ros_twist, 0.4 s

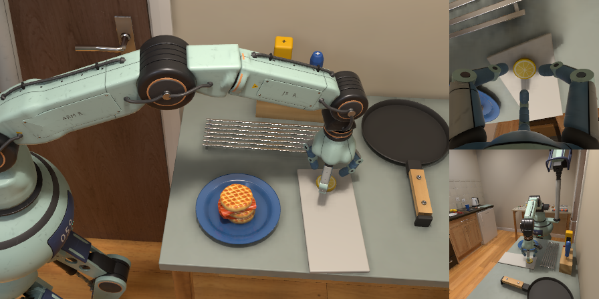R 644 151 44, 0 0 -100, 75 -66 0, 55, tips 0 -38 142, 30 17 139, -30 17 138. Base. Camera 518 -639 1039, -9 64 -76, 99 14 0

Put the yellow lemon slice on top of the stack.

twist: {linear: {x: 0.000, y: 0.002, z: -0.040}, angular: {x: -0.01, y: 0.00, z: 0.01}}
gripper: {position: 0.054}
thumb: {thumb_x: 0.000, thumb_y: 0.005, thumb_z: -0.008}
index: {index_x: 0.000, index_y: 0.001, index_z: 0.001}
middle: {middle_x: 0.000, middle_y: 0.001, middle_z: 0.001}
cmd_vel: {linear: {x: 0.000, y: 0.000}, angular: {z: 0.000}}
